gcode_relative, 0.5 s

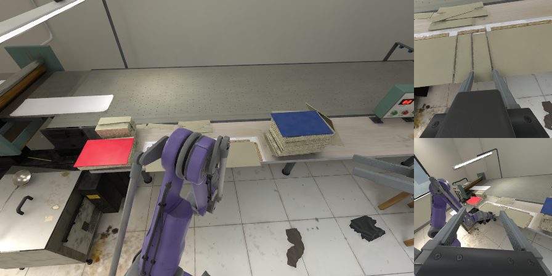R 420 -55 465, -9 97 -23, 91 -1 -41, 80. L 421 394 19, 53 50 -68, 68 -73 0, 45. Camera 18 53 803, 51 45 -73, 66 -75 0

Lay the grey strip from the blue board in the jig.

T2 G91 G1 X0.3 Y0.2 Z-0.2 A0.0 B0.0 C0.0 S62.6
